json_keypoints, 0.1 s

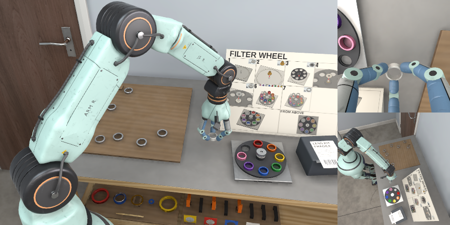R 329 -410 76, 0 1 -100, 54 84 1, 26, tips 0 -20 146, 19 10 146, -18 11 146. Base. Camera -483 -313 829, 78 5 -63, 5 -100 -2
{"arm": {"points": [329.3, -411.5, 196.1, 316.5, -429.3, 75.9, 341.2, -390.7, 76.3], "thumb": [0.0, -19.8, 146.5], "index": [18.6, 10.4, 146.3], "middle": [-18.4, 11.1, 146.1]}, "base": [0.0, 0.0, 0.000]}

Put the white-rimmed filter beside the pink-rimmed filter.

{"arm": {"points": [328.4, -464.7, 196.0, 319.4, -477.7, 76.0, 335.6, -451.0, 76.0], "thumb": [0.0, -12.0, 143.1], "index": [8.2, 4.2, 141.7], "middle": [-8.5, 5.5, 141.8]}, "base": [-0.1, 0.0, 0.000]}
